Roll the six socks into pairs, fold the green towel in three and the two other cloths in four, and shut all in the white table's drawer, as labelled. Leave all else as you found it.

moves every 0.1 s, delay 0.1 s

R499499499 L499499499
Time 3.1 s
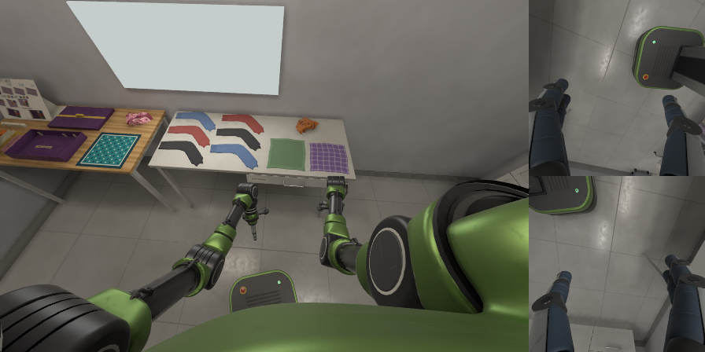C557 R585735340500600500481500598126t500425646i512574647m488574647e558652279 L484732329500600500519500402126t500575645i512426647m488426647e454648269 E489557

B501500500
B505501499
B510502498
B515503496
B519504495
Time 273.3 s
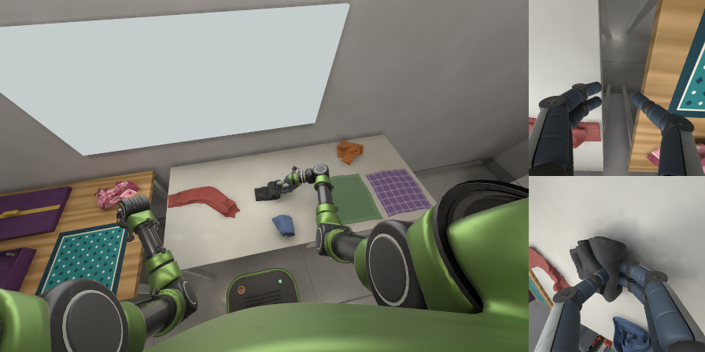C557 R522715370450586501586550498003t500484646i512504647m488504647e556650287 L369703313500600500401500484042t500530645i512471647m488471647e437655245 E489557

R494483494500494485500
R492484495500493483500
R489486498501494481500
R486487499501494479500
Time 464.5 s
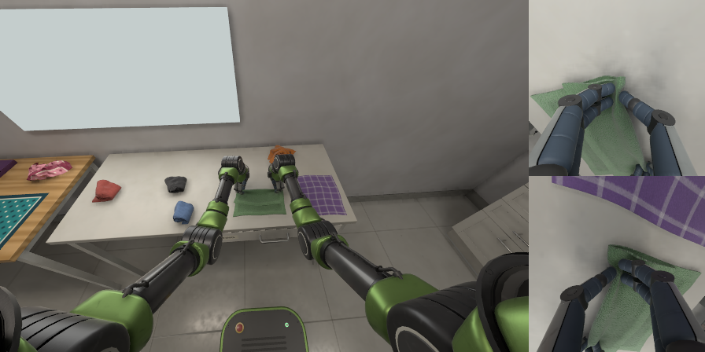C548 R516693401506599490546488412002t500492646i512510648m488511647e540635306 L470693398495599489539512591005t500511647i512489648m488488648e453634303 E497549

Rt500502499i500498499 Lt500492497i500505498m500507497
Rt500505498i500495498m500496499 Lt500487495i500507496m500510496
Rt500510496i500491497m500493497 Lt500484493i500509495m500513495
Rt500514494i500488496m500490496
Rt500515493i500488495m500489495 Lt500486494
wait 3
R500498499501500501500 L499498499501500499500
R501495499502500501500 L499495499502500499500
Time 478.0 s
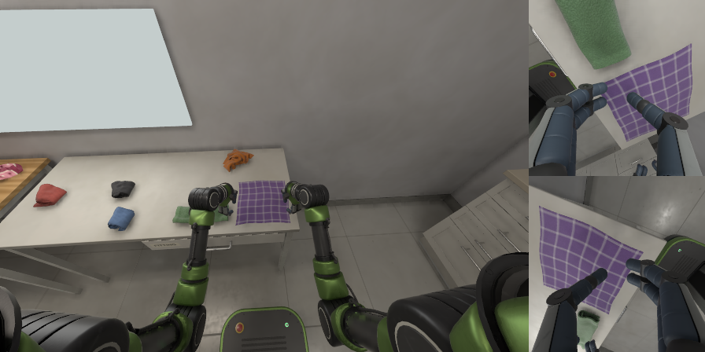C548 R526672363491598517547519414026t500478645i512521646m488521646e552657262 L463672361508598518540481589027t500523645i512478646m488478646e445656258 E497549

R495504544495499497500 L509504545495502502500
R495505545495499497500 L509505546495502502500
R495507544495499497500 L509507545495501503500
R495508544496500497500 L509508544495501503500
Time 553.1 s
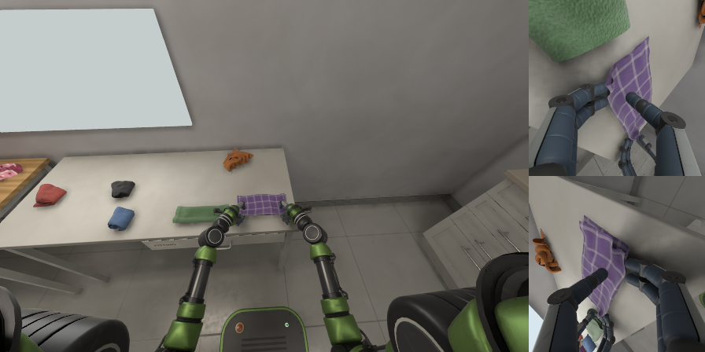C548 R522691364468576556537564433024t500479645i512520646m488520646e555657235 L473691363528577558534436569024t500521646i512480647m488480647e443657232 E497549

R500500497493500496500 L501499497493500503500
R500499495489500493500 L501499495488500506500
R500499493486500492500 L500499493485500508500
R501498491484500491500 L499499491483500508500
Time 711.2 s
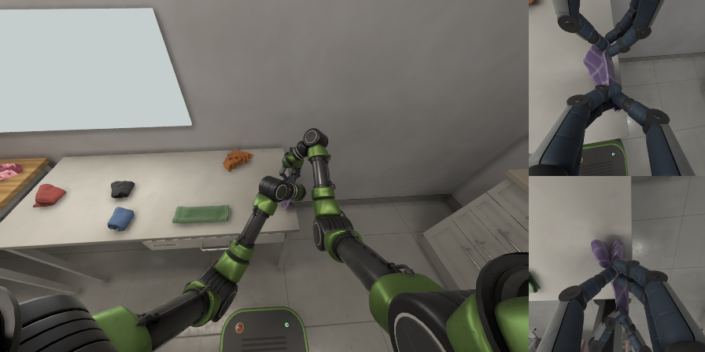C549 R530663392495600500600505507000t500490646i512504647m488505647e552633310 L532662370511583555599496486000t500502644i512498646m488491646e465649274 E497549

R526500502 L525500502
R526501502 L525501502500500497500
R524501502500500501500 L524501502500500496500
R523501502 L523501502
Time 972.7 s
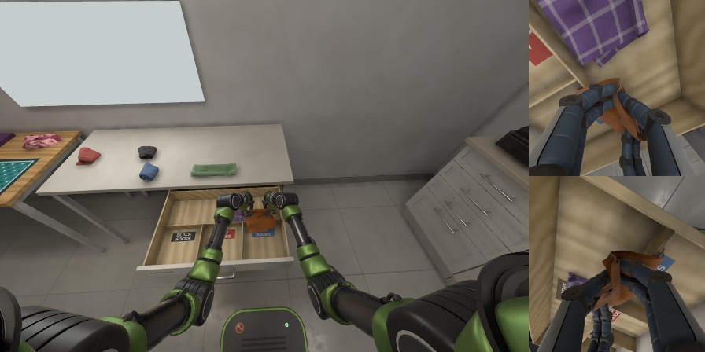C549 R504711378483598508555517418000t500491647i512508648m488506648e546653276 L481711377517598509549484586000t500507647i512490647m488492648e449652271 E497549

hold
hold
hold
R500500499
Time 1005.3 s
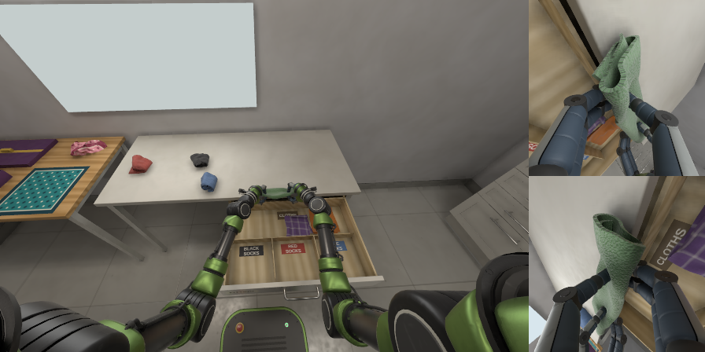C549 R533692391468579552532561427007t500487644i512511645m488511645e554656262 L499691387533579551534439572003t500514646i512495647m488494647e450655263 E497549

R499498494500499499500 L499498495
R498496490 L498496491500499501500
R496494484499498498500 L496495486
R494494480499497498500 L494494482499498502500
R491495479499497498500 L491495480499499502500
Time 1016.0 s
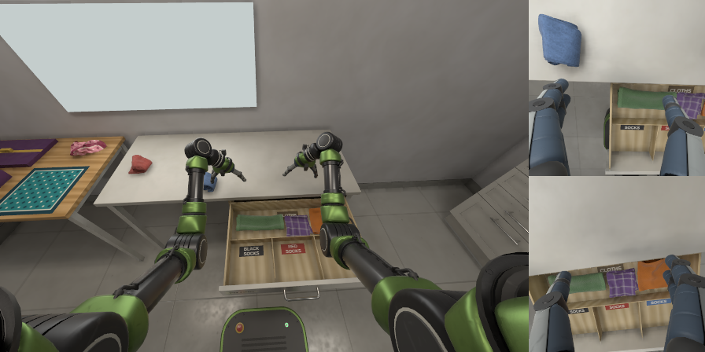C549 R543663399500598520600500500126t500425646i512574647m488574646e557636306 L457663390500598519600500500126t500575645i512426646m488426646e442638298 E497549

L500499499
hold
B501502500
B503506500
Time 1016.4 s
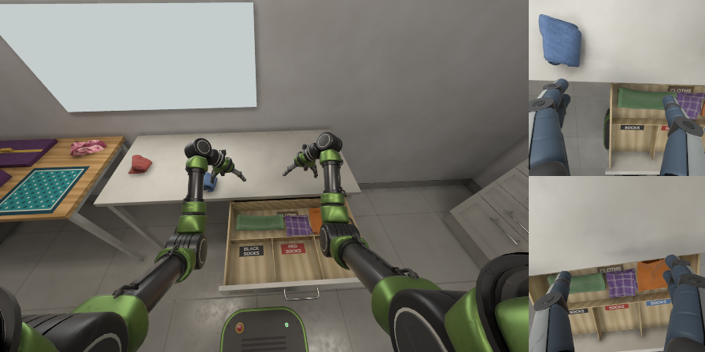C549 R543663399500598520600500500126t500425646i512574647m488574646e557636306 L457663390500598519600500500126t500575645i512426646m488426646e442638298 E497549

B506513500
B510520500
B513528500
B516535500
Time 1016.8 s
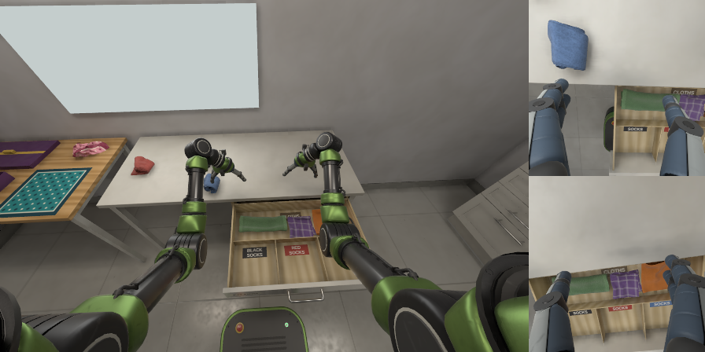C549 R543663400500598520600500500126t500425646i512574647m488574646e556636307 L456663391500598520600500500126t500575645i512426646m488426646e441638299 E497549

B519541500
B522546500
B524552500
B526556500
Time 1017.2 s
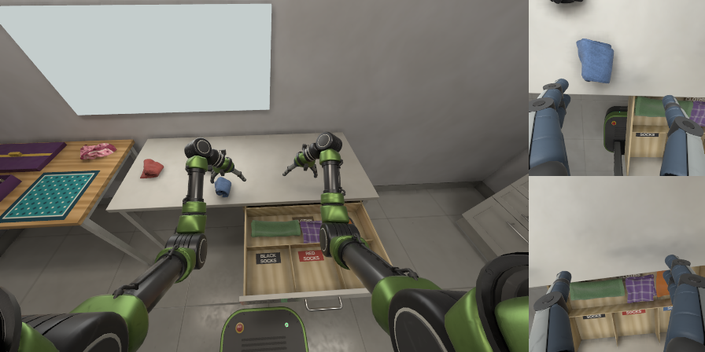C549 R543663399500598520600500500126t500425646i512574647m488574646e559636305 L457663391500598520600500500126t500575645i512426646m488426646e444638297 E497549

B528560500
B530563501
B531567501
B532568500
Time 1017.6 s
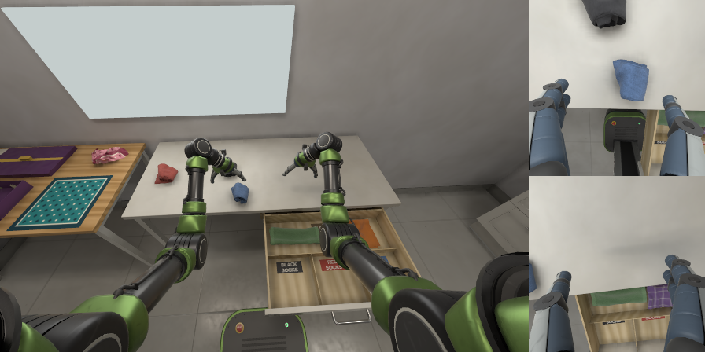C549 R543663399500598520600500500126t500425646i512574647m488574646e560636305 L457663391500598519600500500126t500575645i512426646m488426646e445638297 E497549

B533569500
B533569500
B532568500
B531566500
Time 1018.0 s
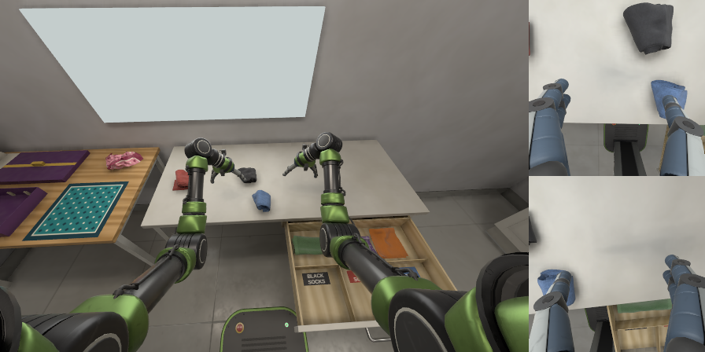C549 R544663399500598520600500500126t500425646i512574647m488574646e557636306 L457663390501598519600500500126t500575645i512426646m488426646e442638298 E497549

B530565500
B529562500
B528558500
B526553501
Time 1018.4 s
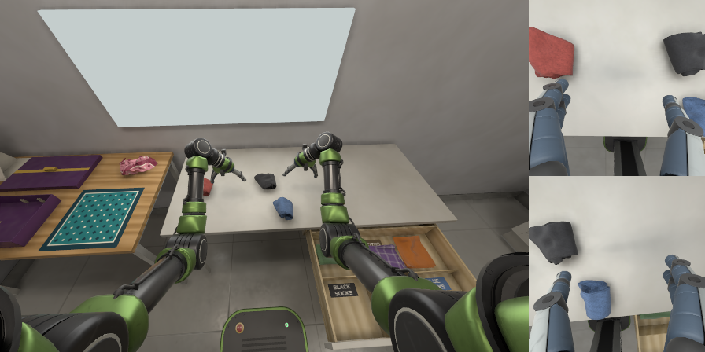C549 R544663399500598520600500500126t500425646i512574647m488574646e558636306 L457663390501598519600499500126t500575645i512426646m488426646e443638298 E497549

B523549500
B520544500
B517537500
B514530500
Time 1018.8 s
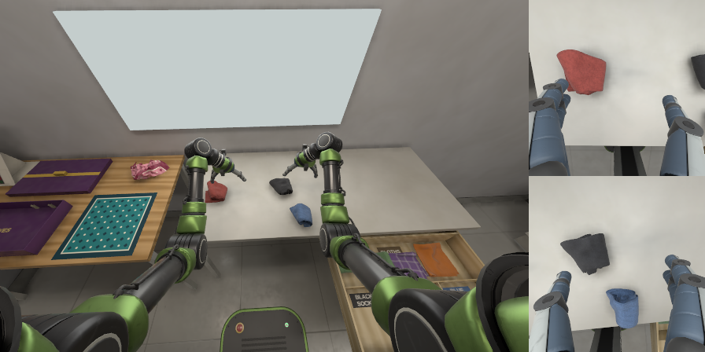C549 R544663399500598520600500500126t500425646i512574647m488574646e560636305 L457663390501598519600499500126t500575645i512426646m488426646e445638297 E497549

B511524500
B508517500
B505510500
hold
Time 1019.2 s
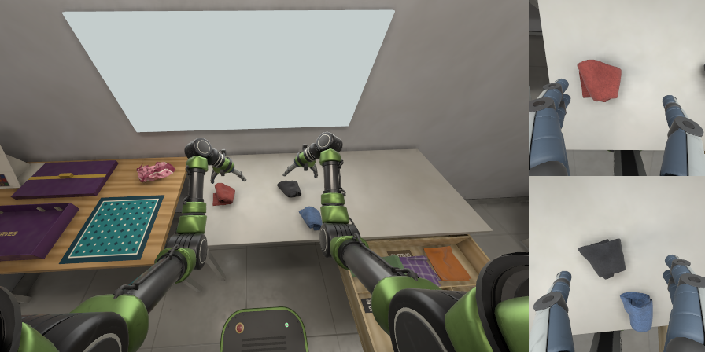C549 R544663399500598520600500500126t500425646i512574647m488574646e558636305 L458663390501598519600499500126t500575645i512426646m488426646e443638298 E497549

hold
hold
hold
hold
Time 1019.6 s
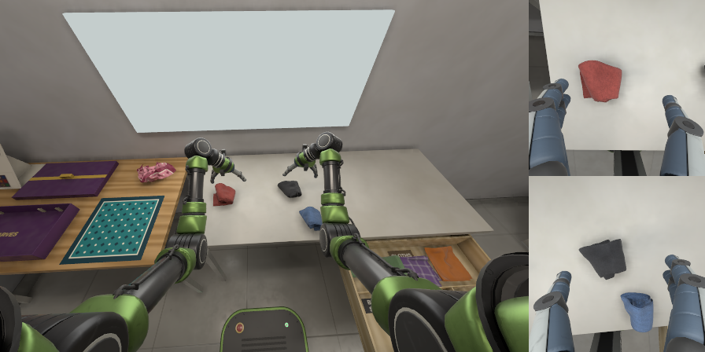C549 R543663399500598520600500500126t500425646i512574647m488574646e557636306 L457663390500598520600500500126t500575645i512426646m488426646e442638298 E497549

hold
hold
hold
hold
hold
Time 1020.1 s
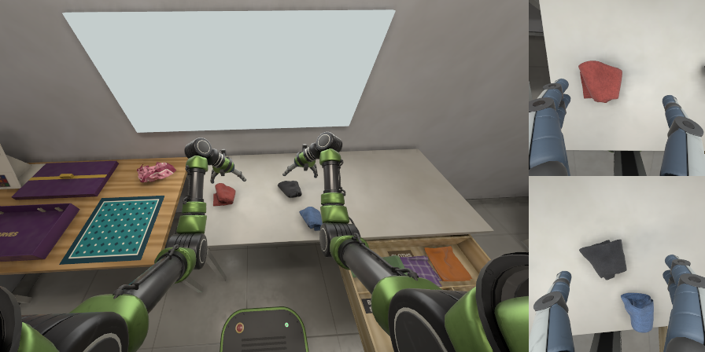C549 R543663399500598520600500500126t500425646i512574647m488574646e557636306 L457663390500598519600500500126t500575645i512426646m488426646e442638298 E497549

hold
R497502499499498500500t500507500i500495500m500494500 L496503498499499500500t500493500i500507500m500507500
R494506499497495500500t500510500 L492506498497497500500t500487500i500512500m500512500
R490511499495492500500i500495500m500495500 L487511497496496500500t500490500i500509500m500509500
R488515500494490500500t500503499i500496500m500495500 L484515498495495500500t500496501i500502501m500502501
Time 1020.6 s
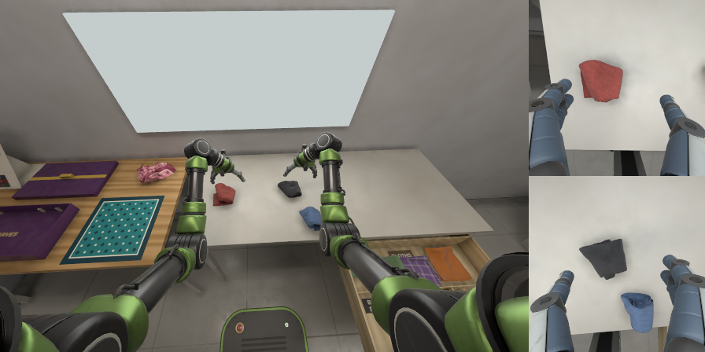C549 R543664399500598519600500502121t500431646i512570647m488569647e557636306 L456664390500598518600500501119t500569646i512433647m488433647e442638298 E497549

R487518500494490499500i500498500m500499500 L483518497495495500500t500498500i500502500m500502500
R488519500495490499500t500503501i500497501m500496501 L484520498494494500500t500496501i500503501m500503501
R489521499495491499500t500501500i500498500m500499500 L486521497495495500500t500490501i500508501m500508501
R491522499496493500500t500505501i500497501m500497501 L489523497496496500500t500500499i500501499m500501499
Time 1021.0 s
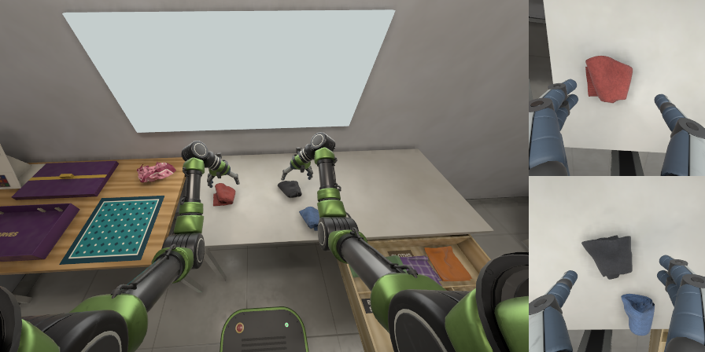C549 R539669399499599512599500513114t500434646i512566647m488565647e555633310 L451669390499599512600500507108t500563646i512438647m488438647e440638298 E497549

R494524499497495500500t500509501i500494501m500493501 L492524497t500499500i500501500m500501500
R496525499t500499499i500500499m500500499 L496525498499498500500t500504499i500498499m500498499
R498525499t500496499i500501499 L498525499499499500500
R499524499500499500500 L500524499
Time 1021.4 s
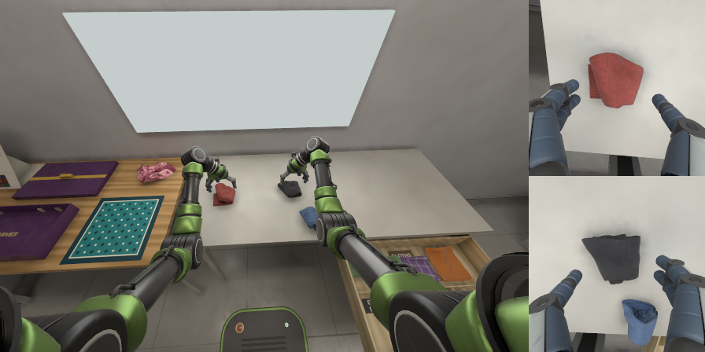C549 R536677399498600508598500520103t500441647i512561648m488560648e554631312 L448678389499600509599500510103t500560646i512440647m488440647e439638297 E497549

R500520499m500502500 L501520499
R500515499 L502515499
hold
hold
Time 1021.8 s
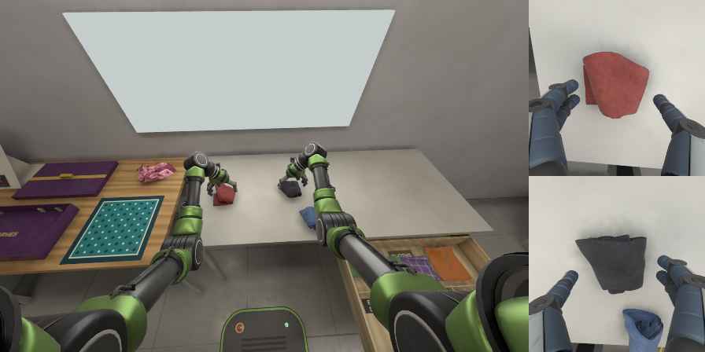C549 R536685399498600508598500521112t500435645i512564647m488564647e554631312 L448685389499600508599500511105t500562646i512439647m488439647e439639297 E497549

L500500499
hold
hold
R501502498 L500502499
R501505498 L501505499
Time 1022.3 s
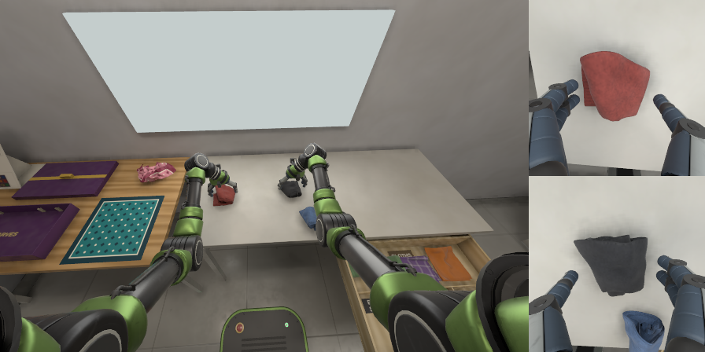C549 R536686399498600508598500521112t500435645i512564647m488564647e554631312 L448686389499600508599500511105t500562646i512439647m488439647e439639297 E497549

R501509498 L501509499
R500511498499500500500 L502511498499500500500
R500512499 L502512498
R500512499 L502512498499500500500
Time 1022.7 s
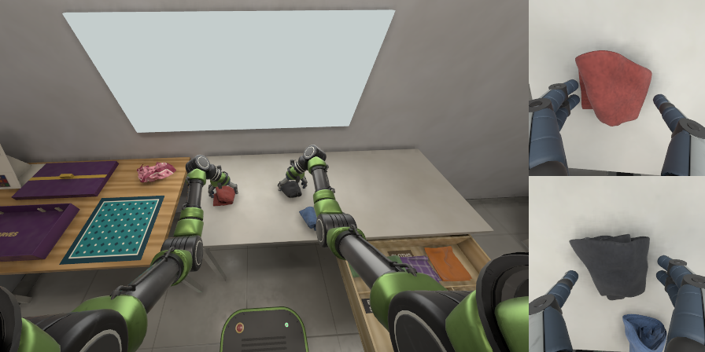C549 R536689399498600507598500521112t500435645i512564647m488564647e554631312 L449689389499600507599500511105t500562646i512439647m488439647e439639297 E497549

R500512498 L501512499499500500500
R501511498500500499500 L501512499499500500500
R501509498 L501510499
R500507498499500500500 L501507499499500500500
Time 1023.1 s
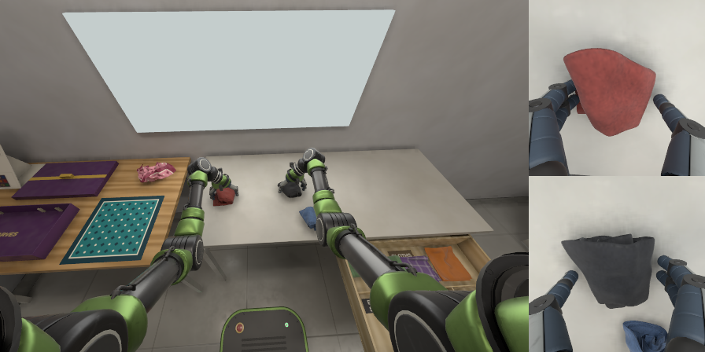C549 R536694399499600507598500521112t500435645i512564647m488564647e554631312 L449694389499600506599500511105t500562646i512439647m488439647e439639297 E497549

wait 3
R500499499
hold
hold
Rt500508500i500492500m500492500 Lt500492500i500508500m500508500
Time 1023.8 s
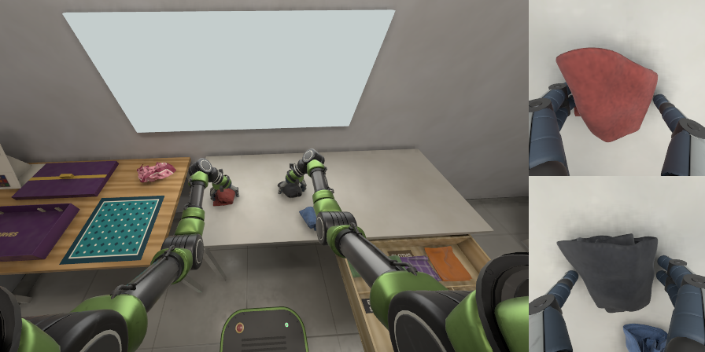C549 R536695399498600506598500521112t500435645i512564647m488564647e554630313 L449695389499600505599500511105t500562646i512439647m488439647e439638298 E497549

Rt500512500i500488500m500489500 Lt500488500i500511500m500511500
Rt500512500i500488500m500489500 Lt500489500i500511500m500511500
Rt500512500i500488500m500489500 Lt500489500i500511500m500511500
Rt500512500i500488500m500489500 Lt500489500i500511500m500512500
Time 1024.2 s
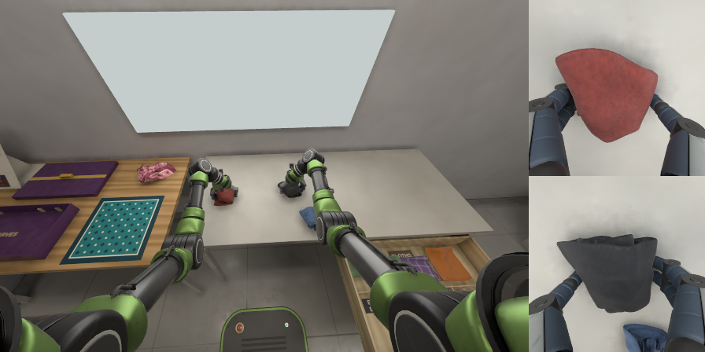C549 R536695399498600506598500521089t500447646i512552647m488553647e554630313 L449695389499600505599500511084t500551646i512450647m488449647e439638298 E497549

Rt500512500i500488500m500489500 Lt500489500i500512500m500512500
Rt500512500i500488500m500488500 Lt500488500i500512500m500512500
Rt500512500i500488500m500488500 Lt500488500i500512500m500512500
Rt500512500i500488500m500488500 Lt500488500i500512500m500512500
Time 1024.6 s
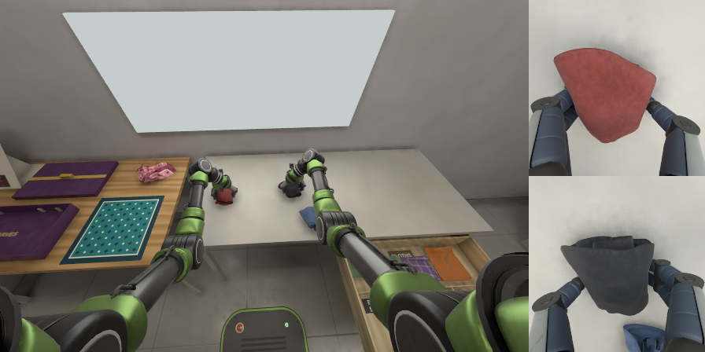C549 R536695399498600506598500521062t500461646i512539647m488540647e554630313 L449695389499600505599500511058t500538646i512463647m488462647e439638298 E497549

Rt500512500i500488500m500488500 Lt500488500i500512500m500512500
Rt500507500i500489500m500488500 Lt500497499i500502499m500502499
Rt500506500i500494500m500494500 Lt500493498i500505499m500505499
Rt500504500i500495500m500494500 Lt500491497i500507498m500507498
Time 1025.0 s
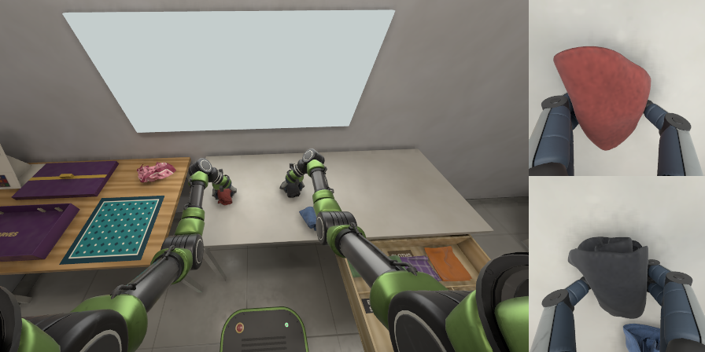C549 R536695399498600506598500521038t500472646i512526647m488527647e554630313 L449695389499600505599500511039t500528646i512472647m488472647e439638298 E497549

Rt500505499i500497499m500497499
Rt500508498i500494499m500494499 Lt500494499
Rt500509497i500493498m500493498 Lt500496500i500504500m500504500
hold
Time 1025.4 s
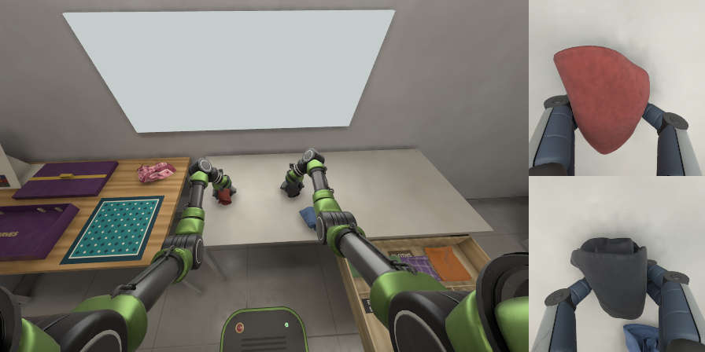C549 R536695399498600506598500521029t500477645i512523646m488523646e554630313 L449695389499600505599500511025t500520643i512478645m488478645e439638298 E497549

Rt500504499m500496499 Lt500496500i500504500m500503500
Rt500501500i500498500m500499500 Lt500498500i500503500
Rt500500501i500499500 Lt500499500i500502500
Rt500500501m500501501 Li500501500m500501500
Ri500499500 Lt500501500
Rt500500501 Lt500501501i500500501m500500501
hold
Ri500499500
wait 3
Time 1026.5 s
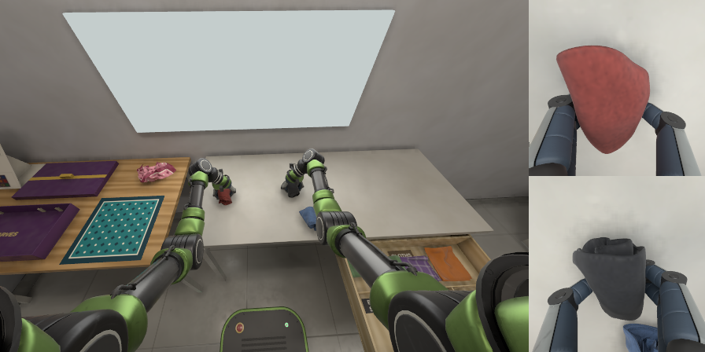C549 R536695399498600506598500521026t500478646i512521646m488522647e554630313 L449695389499600505599500511024t500520645i512480647m488479646e439638298 E497549

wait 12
Rt500504498i500496499m500497499 Lt500497499i500503499m500503499
Rt500507498i500494499m500494499 Lt500493498i500505498m500505499
Rt500508497i500493498m500494498 Lt500492498i500506498m500506499
Lm500505499
Rt500506498i500495499m500496499 Li500505499m500504499
Lt500495498m500504499
hold
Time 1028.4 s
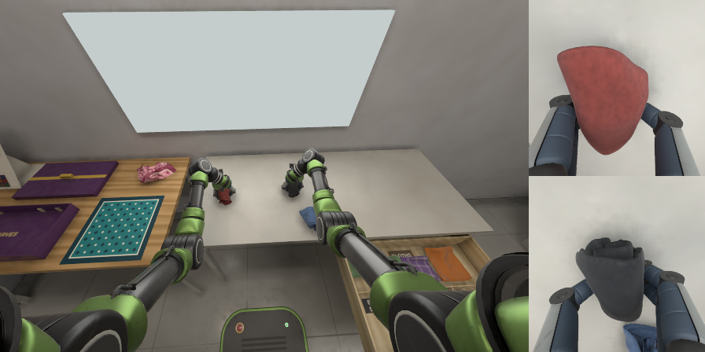C549 R536695399498600506598500521017t500483644i512517645m488518645e554630313 L449695389499600505599500511016t500516644i512483646m488482646e439638298 E497549

Ri500496499m500497499 Li500504499m500504499
Lm500504499
hold
R500497499 L500497499
R500493499 L500493499
R500488499 L500489499
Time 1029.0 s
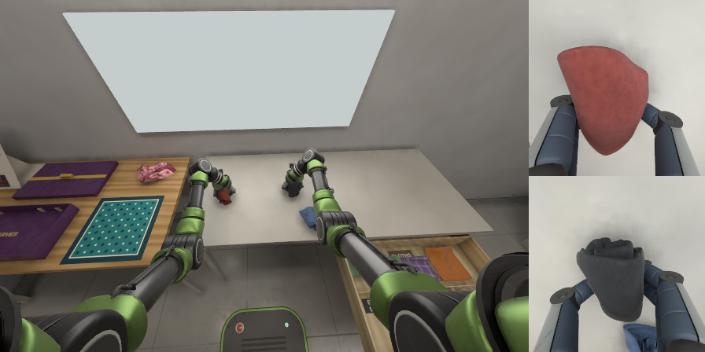C549 R536694399498600506598500521016t500484644i512517646m488517645e554630313 L449695389499600505599500511015t500515644i512484646m488483646e439638298 E497549

R500485498i500496499 L500485499
R500482498 L500482499
R500481498 L500481499
R500480499 L500480499
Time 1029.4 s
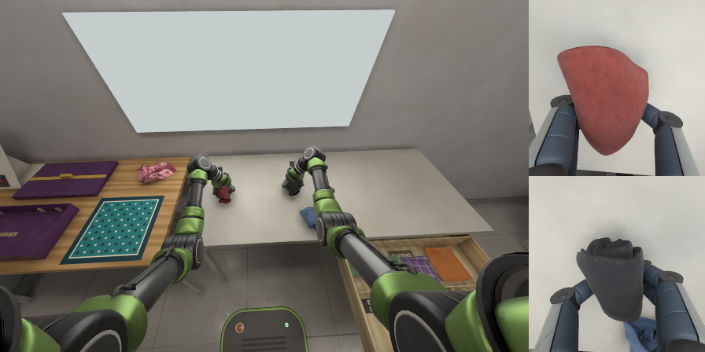C549 R536689399498600506598500521015t500484644i512517646m488517645e554631312 L449689389499600505599500511015t500515644i512484646m488483646e439638298 E497549

R500481499 L500481499
R500481499 L500481499
R500481499 L500481499
R500483499 L500483499
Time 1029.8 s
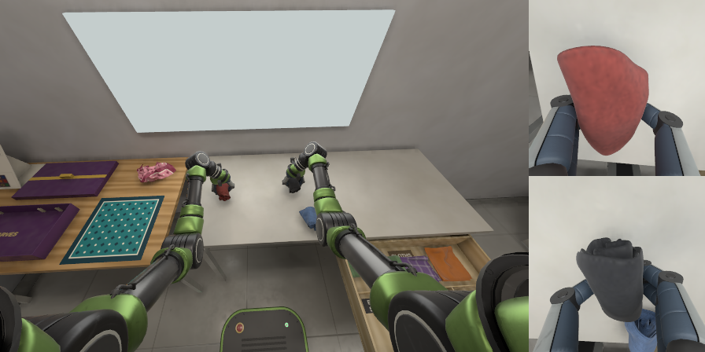C549 R536684399498600506598500521015t500484644i512517646m488517645e554631312 L449684389499600505599500511015t500515644i512484646m488483646e439638298 E497549

R500487499 L500487499
R500492499 L500492499
R500495499
hold
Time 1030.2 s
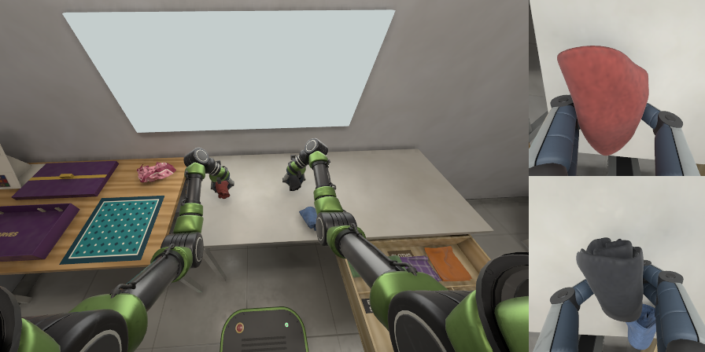C549 R536680399498600506598500521015t500484644i512517646m488517645e554630312 L449680389499600505599500511015t500515644i512484646m488483646e439638299 E497549

hold
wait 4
R501495492501501500500 L498492495501500500500
R501491485502501500500 L494485492502501500500
R502487475503502500500 L490479487503501500500
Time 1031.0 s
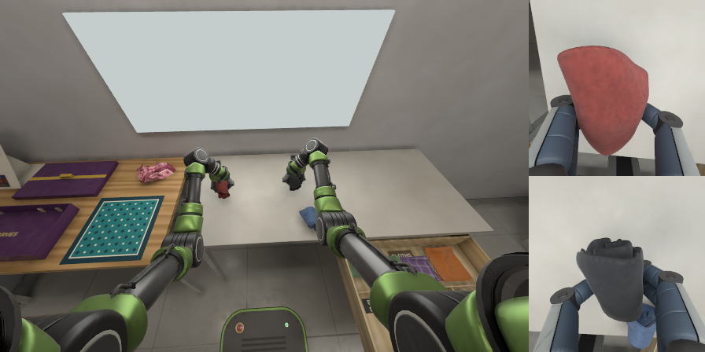C549 R536679398498600506598500521015t500484644i512517646m488517645e554631312 L449680389499600505599500511015t500515644i512484646m488483646e439638298 E497549

R503486469504503500500 L487477484503501500500
R503485465504504501500 L485478483503501500500
R503486464504504501500 L485479482503501500500
R503490465503503501500 L485485483503501500500
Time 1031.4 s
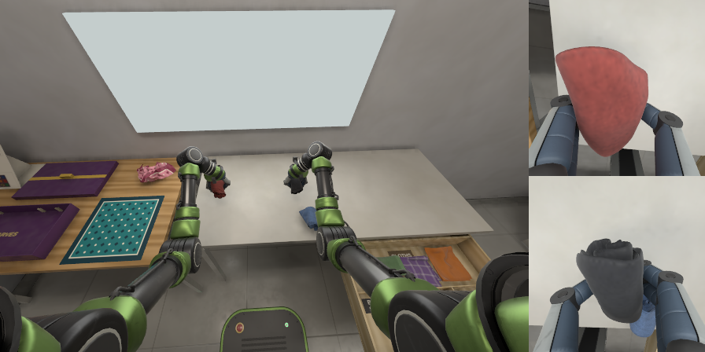C549 R537675388498599511599500517015t500484644i512516646m488517645e555641300 L445672384499600509600500510015t500515644i512484646m488483646e437641294 E497549

R503495465503503501500 L485492483503501500500
R503498465503503501500 L484497483503502501500
R503500464504504500500 L485499483504502501500
R503500464504504500500 L485499482504502501500
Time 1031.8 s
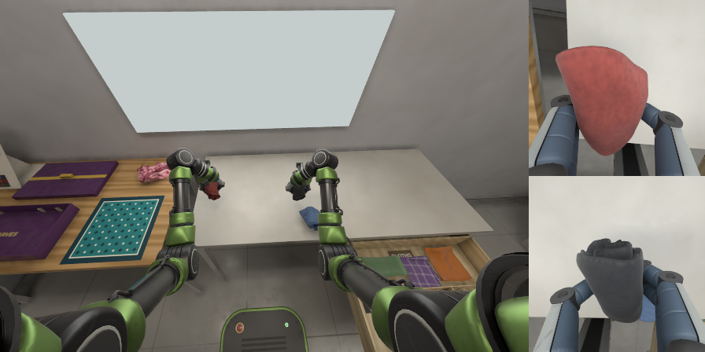C549 R538673379498599514599500514015t500484644i512516646m488517645e555646291 L440669379499599512600500509015t500515644i512484646m488483646e436643290 E497549

R503500464504504500500 L485499482504501500500
R503499465504503501500 L485499482503501500500
R503499465504503501500t500504499 L485500483503501500500
R503500465504503500500 L485500483503501500500
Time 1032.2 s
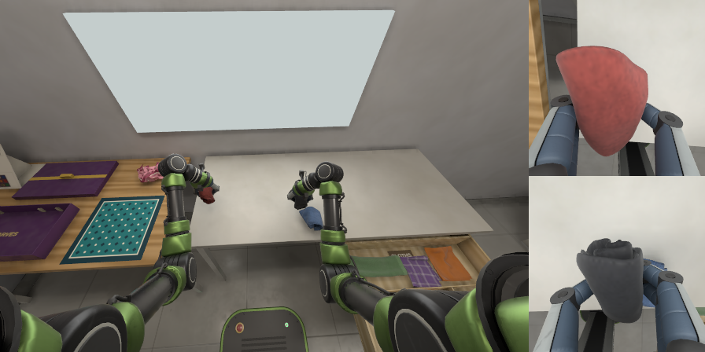C549 R539673367498598519600500510015t500484644i512516646m488517645e555652278 L435669374499599517600500507015t500515644i512484646m488483646e435646285 E497549

R503500466503504500500 L486500484503502501500
R502500471503503500500i500496499m500497499 L488499486503501501500
R501500479 L491499489
R501500488501501500500 L495500493501500500500
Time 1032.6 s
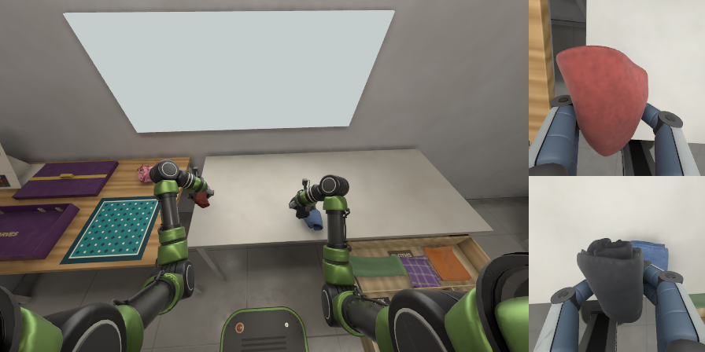C549 R540673357499597524600500506015t500485644i512516646m488517645e555656266 L430669369499598521600500505014t500515644i512484646m488483646e434649280 E497549

R501500494
Rm500497500
hold
R500499499
